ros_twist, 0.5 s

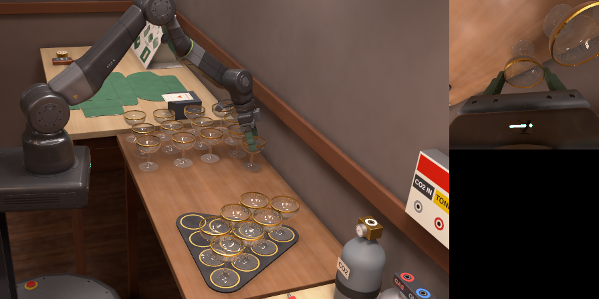R 715 123 98, 29 -9 -95, 30 95 0, 82. Base. Camera 288 -1489 908, 18 87 -45, 98 -17 6

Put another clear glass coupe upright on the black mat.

twist: {linear: {x: -0.049, y: -0.072, z: 0.069}, angular: {x: 0.00, y: -0.01, z: -0.08}}
gripper: {position: 0.077}
cmd_vel: {linear: {x: 0.000, y: 0.000}, angular: {z: 0.000}}
